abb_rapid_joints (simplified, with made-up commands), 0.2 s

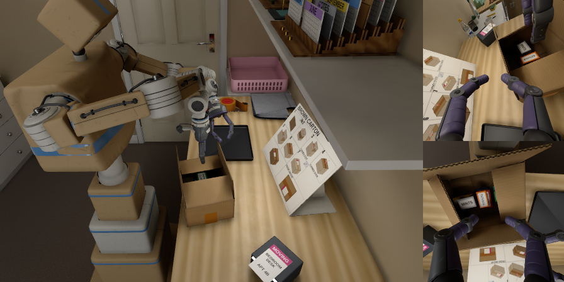R joints 105 -1 -107 84 -71 15 88, 393 -44 219, 3 5 -100, 2 100 5, 49, tips 0 -36 146, 0 29 146. L joints 51 31 -48 91 -57 -5 115, 479 60 222, 27 -78 -56, -92 -3 -40, 22, tips 0 22 147, 0 -16 147. Torso joints 588. Base. Camera 435 -843 872, -1 80 -60, 100 0 -2
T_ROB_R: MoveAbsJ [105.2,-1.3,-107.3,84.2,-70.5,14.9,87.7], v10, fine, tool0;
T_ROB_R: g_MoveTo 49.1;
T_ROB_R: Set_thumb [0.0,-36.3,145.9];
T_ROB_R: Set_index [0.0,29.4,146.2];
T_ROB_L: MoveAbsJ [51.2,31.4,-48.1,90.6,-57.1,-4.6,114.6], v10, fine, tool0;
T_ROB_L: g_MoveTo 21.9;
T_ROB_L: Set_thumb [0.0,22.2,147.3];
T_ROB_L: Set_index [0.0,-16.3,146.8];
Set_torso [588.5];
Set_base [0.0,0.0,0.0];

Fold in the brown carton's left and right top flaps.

T_ROB_R: MoveAbsJ [105.7,-1.2,-106.9,84.5,-70.9,15.3,87.9], v20, fine, tool0;
T_ROB_R: g_MoveTo 38.1;
T_ROB_R: Set_thumb [0.0,-32.3,145.9];
T_ROB_R: Set_index [0.0,24.4,145.2];
T_ROB_L: MoveAbsJ [50.4,31.2,-48.8,90.7,-56.9,-5.4,113.8], v60, fine, tool0;
T_ROB_L: g_MoveTo 46.4;
T_ROB_L: Set_thumb [0.0,46.2,150.3];
T_ROB_L: Set_index [0.0,-16.0,146.9];
Set_base [0.0,-0.1,0.0];
